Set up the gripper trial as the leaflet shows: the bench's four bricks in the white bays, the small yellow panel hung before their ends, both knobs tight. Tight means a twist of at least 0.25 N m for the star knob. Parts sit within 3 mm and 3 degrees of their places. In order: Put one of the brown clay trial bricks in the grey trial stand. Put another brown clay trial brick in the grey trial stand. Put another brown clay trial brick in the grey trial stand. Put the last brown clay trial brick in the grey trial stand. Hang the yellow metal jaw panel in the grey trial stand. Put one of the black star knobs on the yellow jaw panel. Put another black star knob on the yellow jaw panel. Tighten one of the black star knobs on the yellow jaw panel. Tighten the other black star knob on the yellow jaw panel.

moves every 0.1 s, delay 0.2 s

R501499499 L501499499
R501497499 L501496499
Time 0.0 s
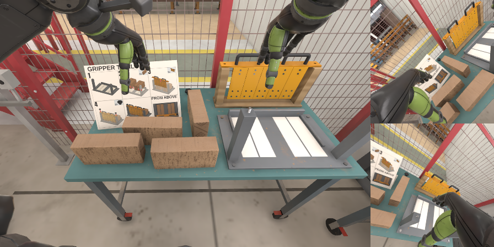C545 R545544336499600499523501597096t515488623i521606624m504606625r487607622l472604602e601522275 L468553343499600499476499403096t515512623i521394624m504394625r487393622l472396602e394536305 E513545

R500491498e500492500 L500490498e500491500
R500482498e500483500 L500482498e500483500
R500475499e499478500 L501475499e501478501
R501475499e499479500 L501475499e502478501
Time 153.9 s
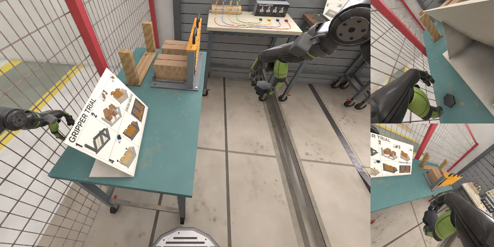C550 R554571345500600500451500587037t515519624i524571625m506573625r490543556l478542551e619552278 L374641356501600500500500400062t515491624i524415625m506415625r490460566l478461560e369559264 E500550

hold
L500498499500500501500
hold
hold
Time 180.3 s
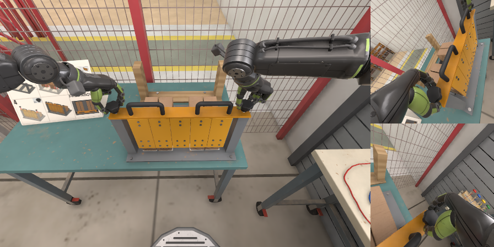C550 R550594350500600501591499541037t516520625i525571626m506574626r490543556l478542551e592530300 L439596348499600500432500427038t516481624i524427625m506427625r490457556l478458551e374536272 E500550

R498496497500519500500 L498495500500519499500
R498494497 L498494500
Rt500515497i498489497 L499494500
hold
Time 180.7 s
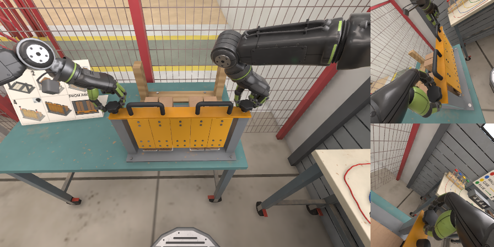C550 R550593350501600501600499504038t516520625i525572626m506574626r490543556l478542551e581525303 L439596348500600500409500457038t517480624i524427625m506427625r490457556l478458551e375545276 E500550

hold
R498496498500498501500t500510498i499493498m500493498 L499495499500498500500t497489498i499506499m500506498
R499496498500495501500t500502500i500498500m500498500 L499495499500495500500t499498500i500501500m500502500
R498497498499489500500t500498500i500502500m500502500 L499496499500489499500t500502500i500499500m500499500
R498498498499483500500t499497500i500504500m500504500 L500497499500482499500t501504500i500497500m500497500
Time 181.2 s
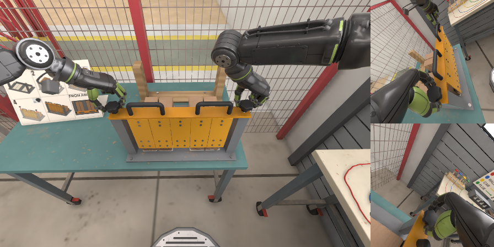C550 R550593350501600501600499506038t516520625i524572625m506574626r490543556l478542551e582525303 L439596348499600500410500456039t516480624i524426626m506426625r490457556l478458551e375545275 E500550

R499498498500474500500t499494500i500507500m500506500r500500501l500500501e514494491 L500499499499473499500t501506500i499494500m500494500r500501501l500500501
R500499499500466500500t499493499i499508499m500507499r500498504l501498504 L501499499499466499500t500506500i499494500m500493500r500502504l500501504
R500499499499462500500t499496499m500504499r500499503l500499503 L502499499500463500500t499503500i500496500m500496500r500501503l500501503
R501499499499461501500i499502500m500501500r500498506l500499504e528499482 L502499499500461500500i500499500r500501506l501502505
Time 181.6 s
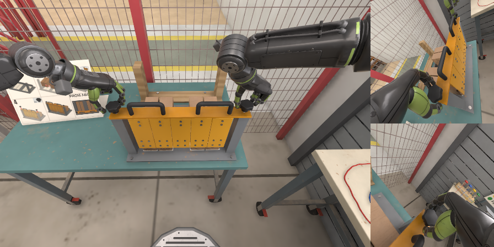C550 R550593350501600500593499536049t516515625i525578626m506579626r490543557l478542551e586524301 L438595348500600500429500430049t517485624i524421626m506422626r490458556l478458551e374543273 E500550

R502499499500461501500i500499500m500499500 L502499499500461500500t499500500l500500503
R502499499500459500500r500500504 L502499499500459500500t499500500r500500504l500500503
R501499499500456500500r500500502l501500502e534509475 L502499499500455499500r500500502l500500502
R501499498500453500500r500500502 L502499499500451499500r500500502
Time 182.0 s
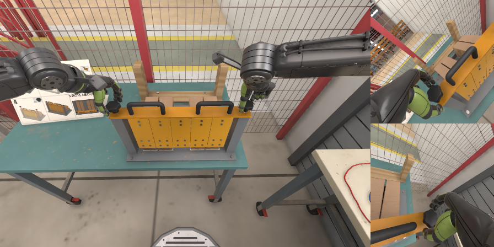C550 R550593350500600500557500582054t515513624i524582625m506582625r490540563l478540556e598523293 L438595348500600500479500402054t516487624i524419626m506419626r490459563l478460556e374541273 E500550

R501500498500453500500r500500502 L501499499500452500500
R502500499499455500500l500500502 L501499500500454500500r500500501l501500501
R502500499499459500500r500500501e515509485 L501499499499458500500r500501501
R500499499500462501500 L501500498499461500500
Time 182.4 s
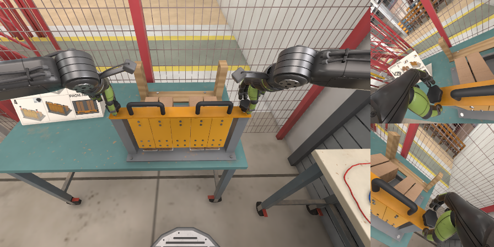C550 R550593350501600500490500600054t515512624i524581625m506581625r490541565l478540557e612528282 L438595349500600501547501412054t515487624i524419626m506419626r490459565l478460558e382538285 E500550

R500499499500464501500l501499501 L500500498499463500500l500501501e527495523
R500500499500465500500e504522502 L500500498499464500500e529487520
R500499500500464500500e502531508 L500499499499463500500e530480516
R501500499499462500500e497534513 L500498499499462499500e532477514
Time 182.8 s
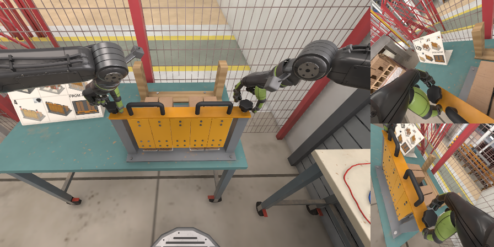C550 R550593350500600500438500578054t515512624i524581625m506581625r490540566l479540559e617533277 L439595348500600501588500453054t515487624i524419626m506419626r490460566l478461559e394536296 E500550

R500500499500471500500 L500498499500472500500e524483509
R499499498500486500500 L500498499500487500500
R499498498 Ll501500500
hold
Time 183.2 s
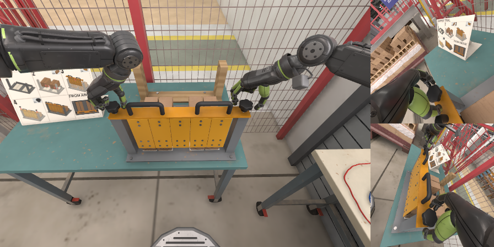C550 R550593350500600500409500542054t515512624i524581625m506581625r490540566l479539560e616544280 L438595348499600500600501497054t515487624i524419626m506419626r490460566l478461560e405528301 E500550

hold
hold
hold
R500500499
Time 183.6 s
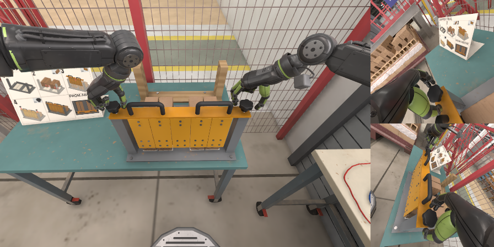C550 R550593350500600500409500542054t515512624i524581625m506581625r490540566l479539560e616544281 L439595348500600500600500498054t515487624i524419626m506419626r490460566l479461560e406528302 E500550

hold
hold
Rt500502500i500499500m500499500 Lt500499500i500501500m500502500
R500499499500502500500t500511500i500489500m500488500 L499499499500502500500t500489500i500511500m500511500
R500499499500505500500t500506500i500497500m500497499 L499499499500505500500t500494500i500503500m500503499
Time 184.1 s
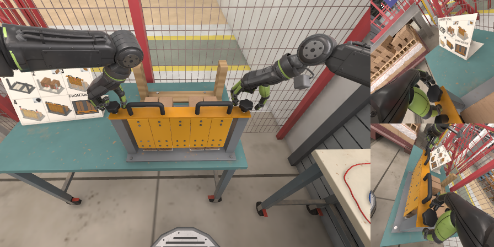C550 R550593350500600500409500542054t515512624i524581625m506581625r490540566l479539560e616544281 L439595348500600500600500498054t515487624i524419626m506419626r490460566l479461560e406528302 E500550

R499498499501511500500i500497500m500497500 L499499499501511500500i500504500m500504500
R499498499501517500500t500501500i499498500m500497499 L500499499501517500500i500503499m500502499
R499498499501526500500t501510499i499494499m500493499r500500498l500500498 L500499499500526500500t500492499i500507499m500507499r500500499l500500499
R499498499501535500500t502517497i499491499m500490498r500500497 L500499499500535500500t501484497i499510498m500510497r500500497l500500497e480496485
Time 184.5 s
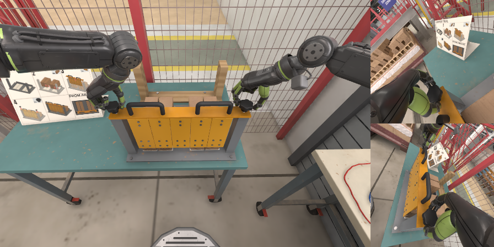C550 R550593350500600500413500550043t515518624i524576625m506576625r490540566l479539560e617544279 L439595348500600500599500489043t515481625i524423626m506424625r490460566l479461560e405527301 E500550

R499498498500539500500t502519496i499491498l501500497 L500499499500539501500t501480496i499512498m500511497l501500497
R498498499500539501500t503520496i499490499m499490498r500500497 L500499499501540501500t501485497i499509499m500509498r500500497
R498497499501539501500i499489498r500500497l501501498e493498510 L499498499501539500500t500488498i499507499m500507498r500500497l501499497e472504476
R498497499501542500500l500500498 L499498499500541500500
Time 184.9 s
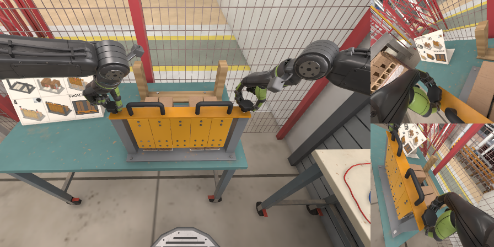C550 R550593350501600500446501584038t514520624i524574625m507573625r490540564l479539557e618540277 L439595348500600500583500444038t516480624i524426625m506426625r490460563l479461557e397526295 E500550

R498497500501548500500m500490497r500500497l500500498 L499499499500547501500r500500497l500500498
R498497500501550501500e472490530 L499499499500550500500t501487497r500499497l500500498e470513468
R498497500501547501500r500501497l500501498 L499499499501547500500
R498497500500544500500 L499499499501544500500t501484497i499508499m500508498r500499498l500499498
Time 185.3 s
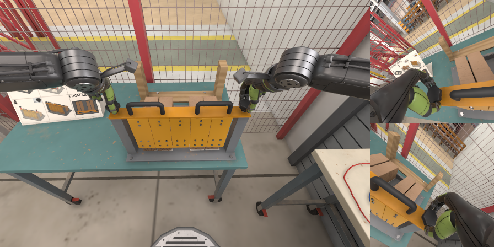C550 R550593350500600500507500600038t514520624i524573625m506572625r490540561l479540555e613539284 L438595348500600500532500405039t515480625i524427626m506426625r490460560l479460554e383530283 E500550

R498497500500541500500e466494527 L499499499500540500500t501482496i499509498m500509497r500499498
R498497500500539500500t505520496r500501498l500501498 L499499499500538500500t500481496i499510498
R498497500500536500500e469491519 L500498500501536500500r500499499l500499499
R498498500500536500500e466482516 L500498500501536500500r499499499
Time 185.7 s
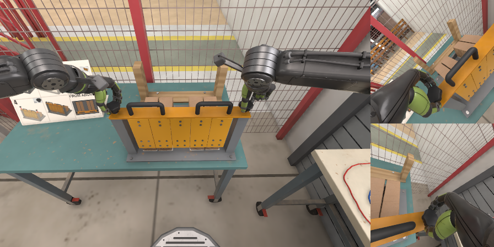C550 R550594350500600500567500574038t512520624i524573625m506573625r490541558l479541553e601536295 L439596348500600499467499406038t516480624i524427626m505426625r490459557l479460552e375535273 E500550

R499498500500537499500t506520496r500501499e464477513 L500498500501537500500e502519509
R499498500500538500500e464477511 L500498500500538501500e505526514
R499497500500528500500e474485507 L500498499500528500500
R499497500500512500500
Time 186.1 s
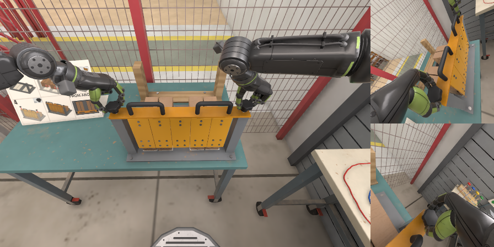C550 R550593350500600500596500529038t513520624i524573625m506573625r490542556l478541551e588529302 L439595349500600501423500436038t516480624i524427625m506427625r490458556l478459551e374540274 E500550

hold
Rt507520496r499501500
R500499499
hold
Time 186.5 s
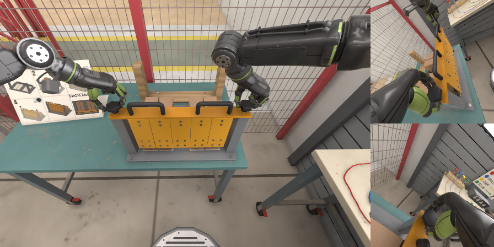C550 R550594350500600501600499504038t513520624i524573625m506573625r490542556l478541551e582526304 L439595348500600501410500457038t517480624i524427626m506427625r490458556l478459551e375544277 E500550

Lt498481496r500499500
hold
hold
R500498500500498500500t503510498i499495499m500495498 L500499500500499500500t499490498i499505499m500505499
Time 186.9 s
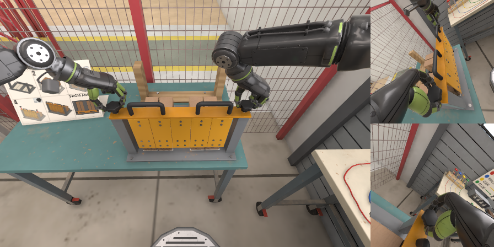C550 R551594350500600501600500504038t514520624i524573625m506573625r490543556l478541551e582526303 L439595348500600500410500457038t517480624i524427626m506426625r490458556l478459551e376544277 E500550

R499498500500495500500t499500500i500499500m500499500 L500499500500496500500t501500500i500500501m500501500r500501500
R499498500499490500500t500498500i500502500m500502500 L500499500500490500500t501502500i500498500m500498500
R499498500499483500500t500496500i500504500m500504500 L500499500500483500500t501504500i500496500m500496500
R499498500499473500500t501493500i500507500m500508500r500499502l500499501 L500499498500473500500t500506500i500493499m500493500r500501502l500501501
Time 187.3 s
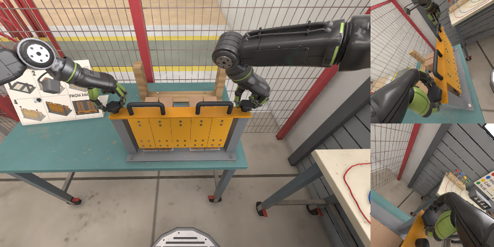C550 R550594350501600501600499507039t514519624i523574625m506573625r490543556l478541551e583526303 L439595348500600500411500455040t516481624i524426626m506426626r490457556l478459551e375544277 E500550

R500498498499466500500t501494500m501507500r500500504l501497503 L501499497500466500500t499506500i500493499m500495500r500502503l501503503
R501499497500462500500t501497500i500503500r500499504l501498505e525495484 L502499497500463500500t499503500i500497500r500501506l501502505
R501499498500462500500m500501500r501497504 L503498498500462499500t499501500
R501499498499461500500m500499500r500498504l500500502 L502498499500461499500t499500500m501500500r500500503
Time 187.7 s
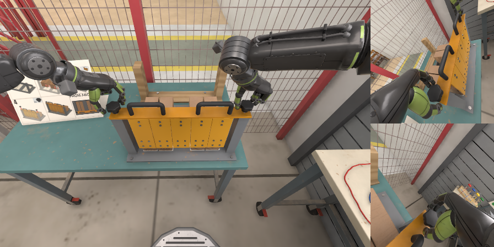C550 R550593350501600500590499543053t514513624i524581626m506581626r490542558l478540552e590525299 L439596348500600500434500425052t516486624i524419625m506420626r490459558l478460552e374543272 E500550

R501499499499459500500r500499505l500501503 L501499500500459500500r500500502l500500502
R501499499500456500500e534509474 L501499500500454500500r500500502
R501500499500453500500l500500502 L502499499500451499500r500500502l500500502
R502500498500453500500l500500501 L502498499500453500500r500500502e527489534
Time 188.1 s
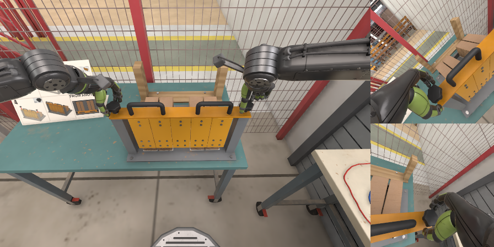C550 R550593350501600500550500587054t515512624i524581626m506582626r490540563l478539556e602525291 L439596348500600500487500401054t515488624i524419626m506419625r490460563l479461557e375540275 E500550

R502499498500455500500 L501499499500455500500r500500502l501500502
R502500499499458500500l501500501 L501499499500457500500
R501501499499463500500 L500500499499461500500e529496527
R500499500499464501500 L500500499498463500500
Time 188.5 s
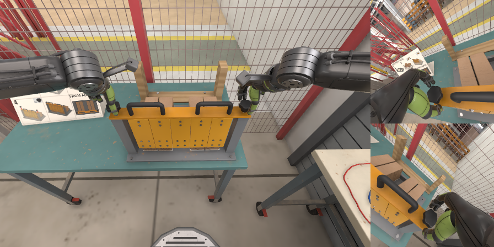C550 R550593350501600500482500598054t515512624i524581626m506581626r490540566l478540559e614530280 L438595349501600501554501416054t515488624i524419626m507419625r490460565l478461559e385537288 E500550

R500499500499464501500e504519502 L500500498499464500500e528488519
R500499499500464500500e502529507 L500500498499463499500e531478516
R500500498500463500500e497532512 L500498499500462500500e533476514
R501500499500471500500 L500498499500472500500e525484510
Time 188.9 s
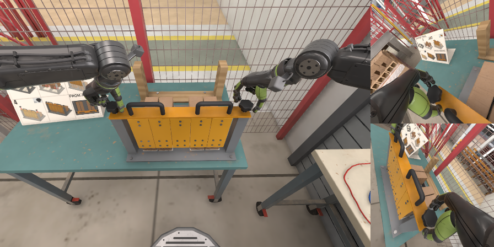C550 R550593350500600500432500574054t515512624i524581626m506581626r490540566l479539559e617536277 L439596348500600500591500458054t515488624i524419626m507419625r490460566l479461560e397534298 E500550

R500499499e496510507 L500499499500488500500
R498498498500497500500
hold
hold
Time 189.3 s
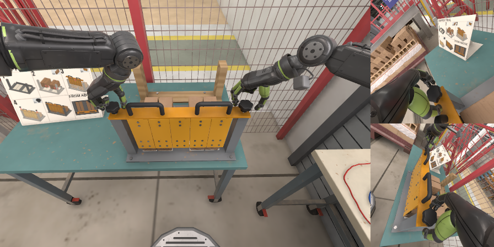C550 R550593350500600501409500542054t515512624i524581626m506581626r490540566l479539559e616545280 L438595348500600500600500497054t515488624i524419626m507419625r490460566l479461560e406527301 E500550

hold
R500499500500502500500t500507500i500493500m500492500 L500499500500502500500t500493500i500507500m500507500
R500499500500505500500t500503500i500499500m500498500 L500499499500505500500t500498500i500501500m500501500
R500499499501510500500t500509499i500496499m500496498r500500499l500500499 L499499498500510500500t500491499i499504499m500504499r500500498l500500499
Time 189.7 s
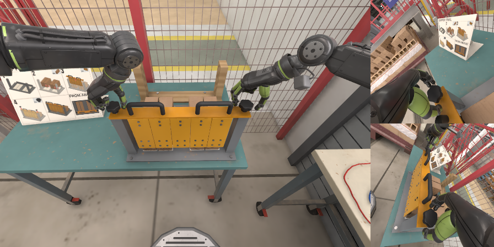C550 R550593350500600500409500542054t515512624i524581626m506581626r490540566l479539559e616545281 L439595348500600500600500497054t515488624i524419626m507419625r490460566l479461560e407527302 E500550

R499498498501517500500t500504500i500494500m500494500r500500501l500499500 L499499498500517500500t500496500i500506500m500506500r501500500l500499500
R498498498500527500500i500495500m500495500 L499498499500527500500t500496500i500505500m500505500r500500501l500499500e485495489
R498498498500535500500t501499500i500501500m500501500r500500501l500500501 L499499499500535500500t500499500i500501500m499500500r500500501
R499498498501538500500t502509499i500499500m500499499r500500499l500500499 L500499499501538500500t500491498i499503499m500503498r499500499l500500499
